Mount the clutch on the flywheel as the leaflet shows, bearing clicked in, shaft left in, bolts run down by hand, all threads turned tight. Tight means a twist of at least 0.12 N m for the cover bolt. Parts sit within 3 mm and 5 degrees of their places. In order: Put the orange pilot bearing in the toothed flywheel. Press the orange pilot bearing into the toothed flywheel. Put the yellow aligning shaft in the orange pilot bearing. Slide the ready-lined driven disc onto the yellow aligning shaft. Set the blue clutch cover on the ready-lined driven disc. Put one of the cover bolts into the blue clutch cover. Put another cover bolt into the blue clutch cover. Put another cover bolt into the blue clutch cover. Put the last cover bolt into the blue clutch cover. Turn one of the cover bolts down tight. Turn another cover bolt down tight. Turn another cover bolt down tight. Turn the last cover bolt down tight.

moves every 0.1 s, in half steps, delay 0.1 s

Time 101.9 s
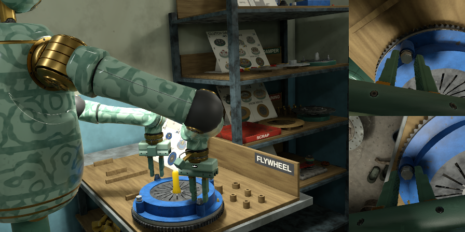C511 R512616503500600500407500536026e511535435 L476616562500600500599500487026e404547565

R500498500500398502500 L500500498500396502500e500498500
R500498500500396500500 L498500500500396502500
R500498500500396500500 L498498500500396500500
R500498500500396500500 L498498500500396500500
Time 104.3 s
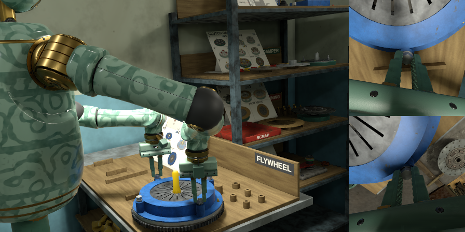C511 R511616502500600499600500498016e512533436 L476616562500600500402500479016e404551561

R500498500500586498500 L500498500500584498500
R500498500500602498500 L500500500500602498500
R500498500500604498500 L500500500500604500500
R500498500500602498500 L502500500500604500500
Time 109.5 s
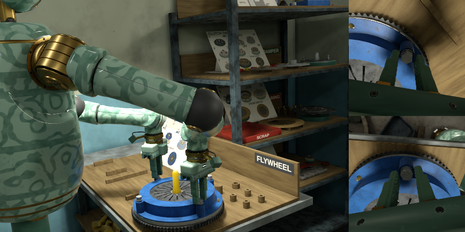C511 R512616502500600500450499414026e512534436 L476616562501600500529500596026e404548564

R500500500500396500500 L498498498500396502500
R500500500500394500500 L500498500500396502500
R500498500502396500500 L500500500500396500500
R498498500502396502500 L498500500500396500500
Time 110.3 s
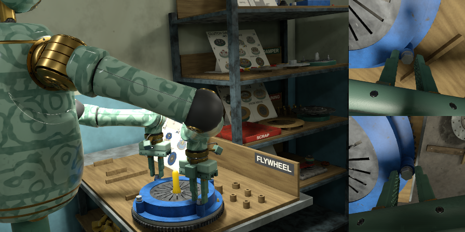C511 R512616503500600500588500453026e512534436 L476616562500600500403500525026e404551562

R500498500500404500500 L500498500500404500500
R498500500500440502500 L500498498500440500500
R498500500500480502500 L498500498500480500500
hold
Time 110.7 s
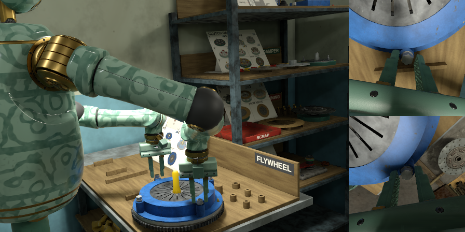C511 R511616502500600499600500498026e512534436 L476616561500600500402500479026e404551561

R500498500500500500474 L500500502502500500474
hold
hold
hold
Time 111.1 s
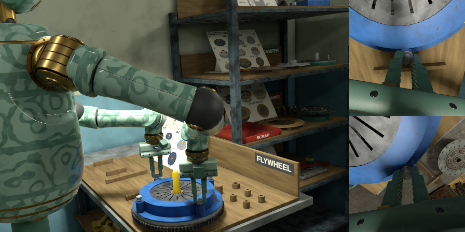C511 R511616503500600499600500498016e512534436 L476616562500600500402500478016e404552561

R500500498500508498500 L500498500500508498500
R500500498500546498500 L500498500500546498500
R500500498500586498500 L500498500500586500500
R500500498500602498500 L500498500500600500500
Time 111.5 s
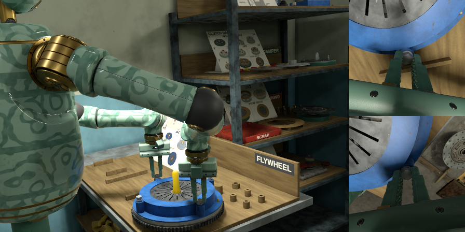C511 R511616503500600500593500464016e512534436 L476616562500600500401500513016e404551562

R500500498500602498500 L500498500500602500500
R500500498500604498500 L502498500500604498500e501488510
R500500498500604498500 L502498500500606498500
R500500500500604500500 L502498500500604500500
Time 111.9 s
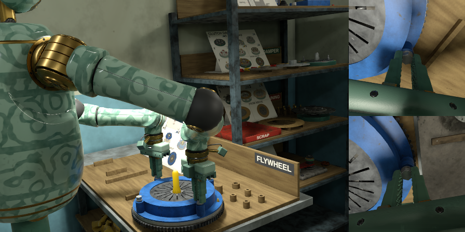C511 R512616503500600500540500408016e512534436 L476616562500600500440500580016e404549563

R500500500498606500500 L502498500500606500500
R500500500498604500500 L502498500500604498500
R500500498500604500500 L502498498500604498500
R500500498500604498500 L502498498500604498500
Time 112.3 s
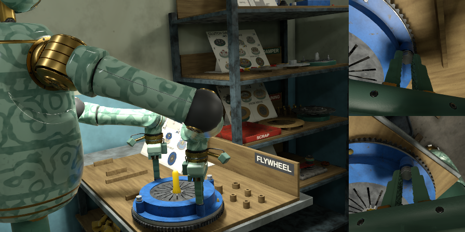C511 R512616503500600500461500408016e511534435 L476616562500600500517500599016e404549564

R500500498498604498500 L502498498500604498500
R500500500498604500500e503496504 L502498498500606498500
R500500500500602500500 L502498498500604500500
R500500500500604500500 L502498498500602500500
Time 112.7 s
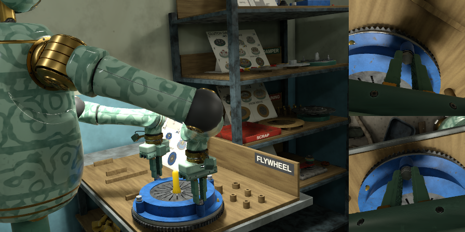C511 R512616503500600500411500455016e512534436 L476616562500600500577500564016e404548564

R500500498500604500500 L502498498500604498500
R500500498500604498500 L502498498498604498500
R500500500498606498500 L502498498498606498500e503492508
R500500500500604500500 L500498498500604498500
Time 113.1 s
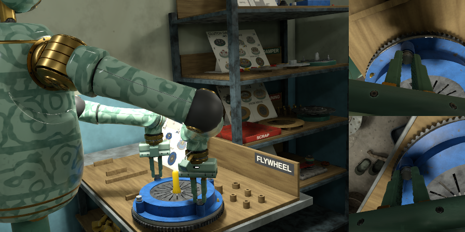C511 R511616503500600500406500534016e512534435 L476616562500600500599500489016e405548565

R500500500500602500500 L500498498500602498500
R500500498500604498500 L500498498500604498500
R500500498500606498500 L500498498500606498500
R500500498500604498500 L500498498500604500500
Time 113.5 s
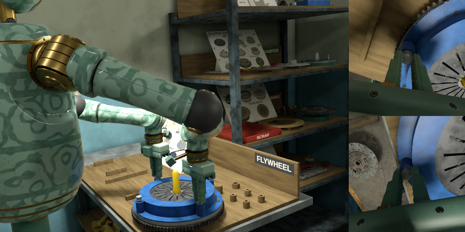C511 R511616503500600500459500591016e511535435 L476616562500600500561500421016e405546566

R500500498500604498500e502496502 L500498498500604500500
R500500498500604500500 L500498498500604500500
R500500500500596500500 L500498498500596500500
R500500500500560500500 L500498498500560500500
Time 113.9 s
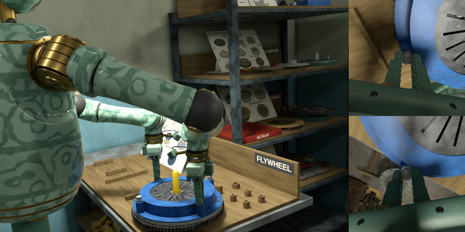C511 R511616503500600500544500590016e512535435 L476616562500600500478500402016e405546566

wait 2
R500500498500500500500 L500498498500500500500
hold
R500500498500500500510 L500498498500500500510
hold
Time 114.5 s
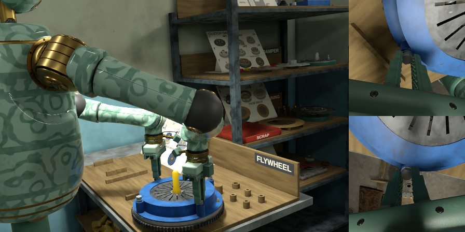C511 R511616503500600500552500586016e511535435 L476616562500600500469500405016e405546566

hold
hold
R498498502500494500500 L498500502500492500500
R498498500500458500500 L498500502500458500500
